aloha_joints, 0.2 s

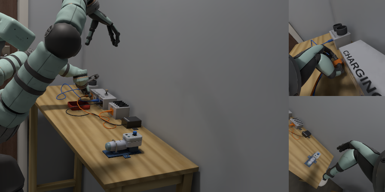R joints 162 61 -90 86 -110 119 -161, 455 -100 428, 0 0 -100, 100 0 0, 81, tips 13 -10 103, 18 89 104, 3 90 105. L joints 108 72 -120 61 -126 61 -64, 686 572 24, 50 4 -86, 7 -100 -1, 6, tips 15 -26 91, 15 -51 92, 5 -38 53. Torso joints 142. Base. Camera -43 -1273 614, 49 83 -27, 87 -48 9
[1.878, 1.264, -2.089, 1.069, -2.194, 1.071, -1.119, 0.07, 0.015, -0.026, 0.091, 0.015, -0.051, 0.092, 0.005, -0.038, 0.053, 2.830, 1.063, -1.573, 1.501, -1.919, 2.073, -2.818, 1.00, 0.013, -0.010, 0.103, 0.018, 0.089, 0.104, 0.003, 0.090, 0.105, 0.142, 0.000, 0.000, 0.000]

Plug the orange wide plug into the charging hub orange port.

[1.871, 1.252, -2.084, 1.047, -2.182, 1.069, -1.130, 0.00, 0.019, -0.051, 0.073, 0.021, -0.028, 0.074, 0.005, -0.038, 0.053, 2.828, 1.062, -1.574, 1.498, -1.919, 2.072, -2.818, 1.00, 0.013, -0.010, 0.103, 0.018, 0.089, 0.104, 0.003, 0.090, 0.105, 0.142, 0.000, 0.000, 0.000]
